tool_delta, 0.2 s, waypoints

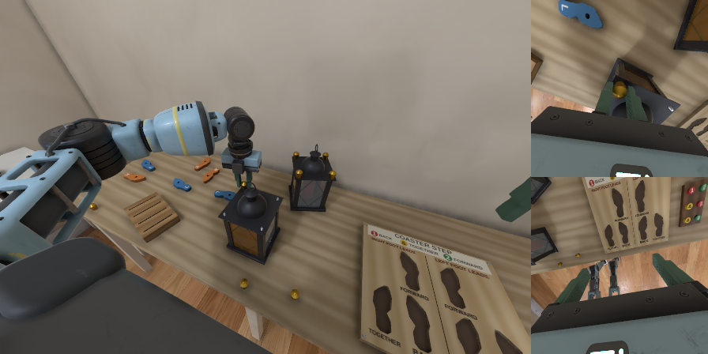R 381 187 128, 0 100 0, 92 0 -39, 110. L -70 401 436, 0 100 -1, 98 0 -20, 24. Base. Head 23 40. Camera 592, 0 65 76, 100 0 0

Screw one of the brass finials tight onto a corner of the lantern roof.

R500500500 L500500500500500560476 B500500500
